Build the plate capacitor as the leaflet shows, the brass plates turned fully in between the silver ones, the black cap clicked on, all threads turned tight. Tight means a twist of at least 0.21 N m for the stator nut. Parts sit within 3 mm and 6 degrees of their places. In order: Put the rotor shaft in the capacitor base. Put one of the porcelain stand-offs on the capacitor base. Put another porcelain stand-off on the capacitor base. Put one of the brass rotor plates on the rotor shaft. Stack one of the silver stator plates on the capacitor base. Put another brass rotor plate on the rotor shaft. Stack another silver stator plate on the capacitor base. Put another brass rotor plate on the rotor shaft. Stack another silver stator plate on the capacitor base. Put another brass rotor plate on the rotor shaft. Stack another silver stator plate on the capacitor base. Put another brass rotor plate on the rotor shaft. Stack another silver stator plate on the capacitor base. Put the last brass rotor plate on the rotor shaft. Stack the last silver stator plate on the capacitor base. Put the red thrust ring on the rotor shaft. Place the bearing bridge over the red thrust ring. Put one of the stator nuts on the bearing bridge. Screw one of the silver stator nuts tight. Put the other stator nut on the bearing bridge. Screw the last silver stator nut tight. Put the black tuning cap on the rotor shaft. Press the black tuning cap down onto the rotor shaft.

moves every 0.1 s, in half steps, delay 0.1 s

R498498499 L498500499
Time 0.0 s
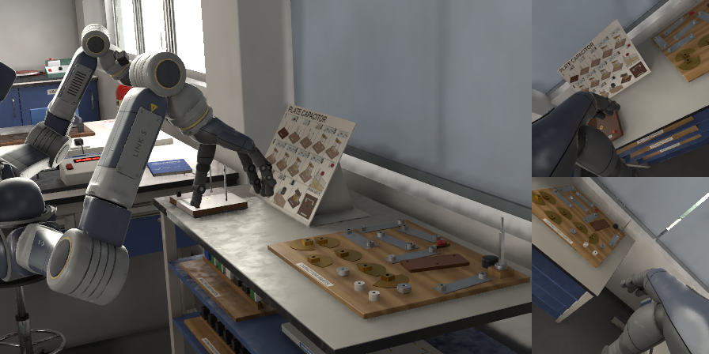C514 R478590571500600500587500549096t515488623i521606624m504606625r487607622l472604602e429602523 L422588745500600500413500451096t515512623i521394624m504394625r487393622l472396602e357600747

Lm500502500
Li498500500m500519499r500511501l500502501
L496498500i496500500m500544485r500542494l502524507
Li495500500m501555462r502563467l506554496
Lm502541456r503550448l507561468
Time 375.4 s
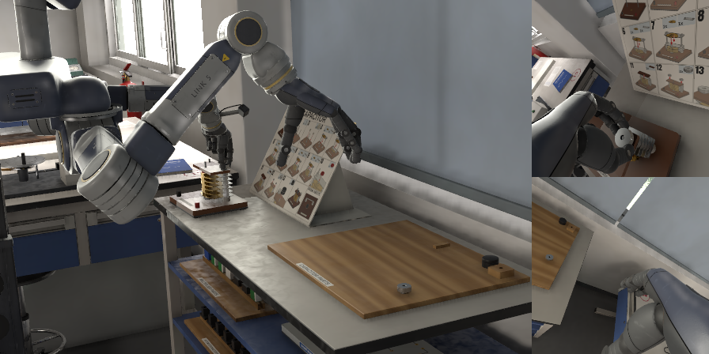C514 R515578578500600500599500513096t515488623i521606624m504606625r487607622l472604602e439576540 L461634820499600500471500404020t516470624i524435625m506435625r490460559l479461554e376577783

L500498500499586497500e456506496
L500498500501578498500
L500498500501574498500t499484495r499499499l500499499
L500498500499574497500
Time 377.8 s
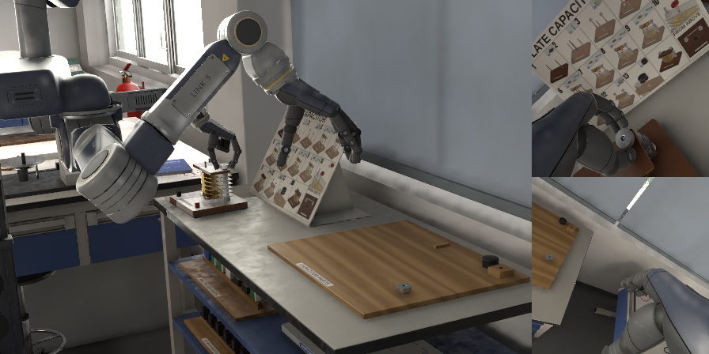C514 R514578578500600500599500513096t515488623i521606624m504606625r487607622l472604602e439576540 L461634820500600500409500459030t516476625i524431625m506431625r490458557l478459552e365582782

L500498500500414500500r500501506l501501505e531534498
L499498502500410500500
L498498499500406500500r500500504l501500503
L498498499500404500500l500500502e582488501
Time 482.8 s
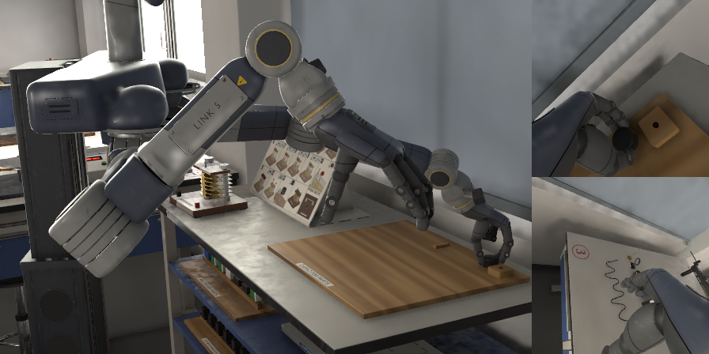C514 R527578492500600500597500475096t515488623i521606624m504606625r487607622l472604602e442576486 L613659671500600500404499472028t515476624i524433626m506432625r490460559l479460553e515585688

L474428524500496500500r499499498e488444547
L452432545500492500500
L438450558500482500500t501479494i498510497r499499499l500499499
L434468563500472500500t502476493i498511497m500513496r500498499
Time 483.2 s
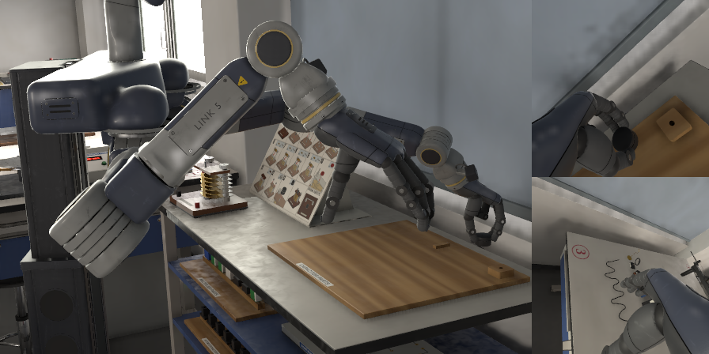C514 R527578492500600500597500476096t515488623i521606624m504606625r487607622l472604602e442576486 L608646676500600500405500469028t515476624i524433626m506432625r490458556l479459551e512574699

L429476569500468500500t502473491i498513496m500514495
L423476571499470502500t502472491m500515495e453460558
L420476574499472502500e451458553
L419478576499474502500i498513496e445462551
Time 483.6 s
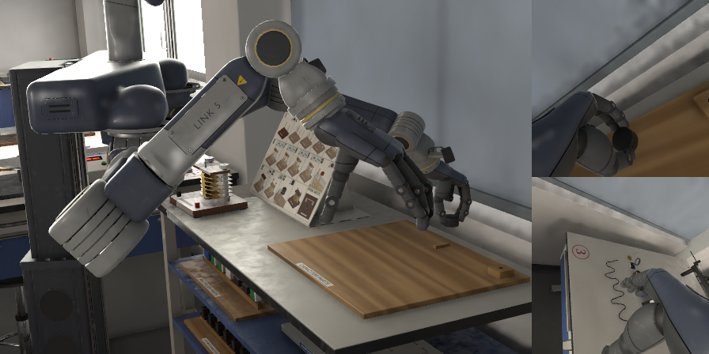C514 R527578492500600500597500475096t515488623i521606624m504606625r487607622l472604602e442576486 L593640690500600500414500450028t515475624i524433625m506432625r490457556l478459551e503565713

L419478576499474502500e443466547
L419478576499472502500e440486548
L420480574500472500500e435504550
L420480574500472500500e428514550
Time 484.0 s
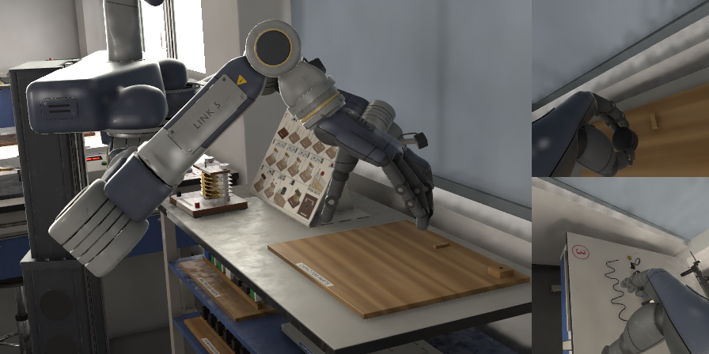C514 R527578492500600500597500476096t515488623i521606624m504606625r487607622l472604602e442576486 L576635707500600500426500433028t515475624i524433625m506432626r490457556l478459551e489558725

L420478574499472502500e430506542
L420480574499472502500e432492532
L420480574500474500500e429498528
L421480572500474500500t502475493i498511497m499513495e425512528
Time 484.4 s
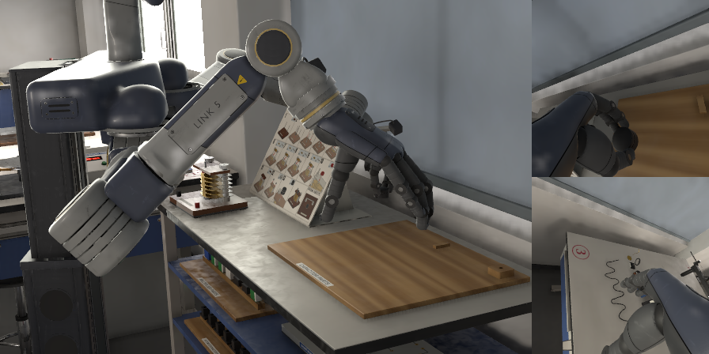C514 R527578493500600500597500476096t515488623i521606624m504606625r487607622l472604602e442576486 L559631723500600500441500419028t515475624i524433625m506432626r490457556l478459551e473558734

L421482572499474502500t503473491i498512496m499514494e428504521
L420482574499472502500t503472491i498513496m499515494e432488512
L420482574500472500500t502479494i499509497m500511496e431484507
L420482574500472500500t502480494e433486504
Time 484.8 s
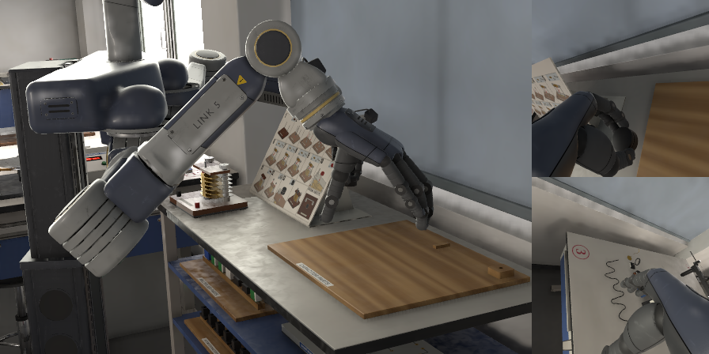C514 R527578493500600500597500475096t515488623i521606624m504606625r487607622l472604602e442576486 L542627739500600499459499409028t515475624i524433625m505432625r490457556l478459551e457558739

L421484572500474500500e435486500
L420484574500474500500e436486496
L420486574499472502500
L420486574499472502500e445506496
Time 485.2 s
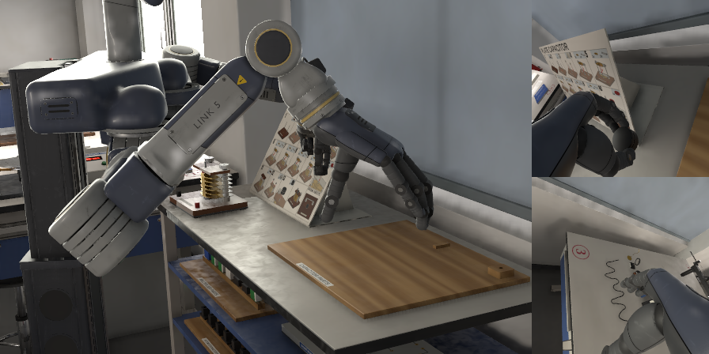C514 R527578493500600500597500476096t515488623i521606624m504606625r487607622l472604602e442576486 L525623756501600499478500402028t516476624i524433625m506432626r490457556l478459551e441555739

L420486574502474501500
L420488574502474501500
L418488574500472500500
L419490572500472500500e461498490
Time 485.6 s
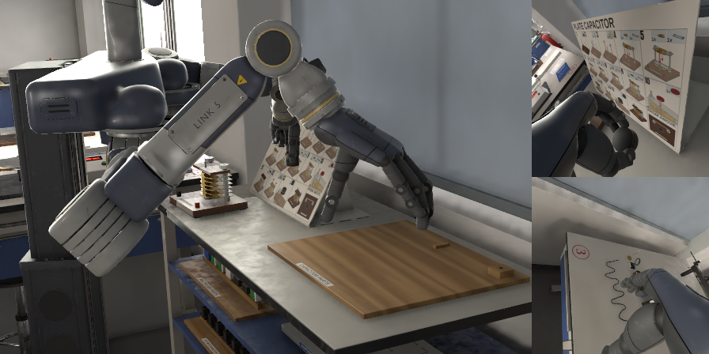C514 R527578493500600500597500476096t515488623i521606624m504606625r487607622l472604602e443576486 L507620772500600500499500400028t516476624i524433625m506432626r490457556l478459551e429556738

L421492572500472500500e469498491
L420492574500472500500e474498491
L418492574500472500500e479500493
L418492574502474501500e483504495
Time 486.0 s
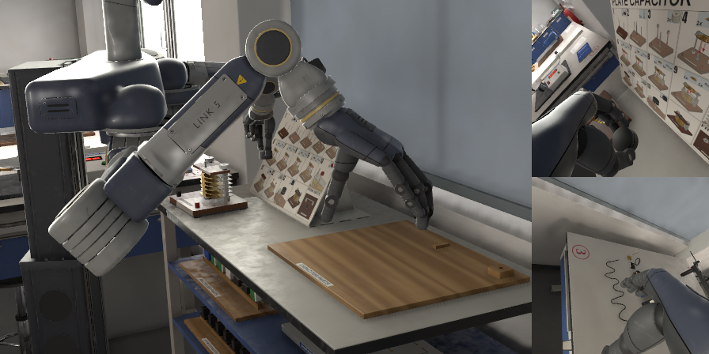C514 R527578493500600500597500475096t515488623i521606624m504606625r487607622l472604602e443576486 L490619789501600499520499402028t516476624i524433625m506432626r490457556l478459551e422556736

L418494574502474501500e488506497
L419494572500472500500e496508500
L419492572500472500500t501479494e503508503
L421494572502472501500t501476493i498511497m500512495e510512507
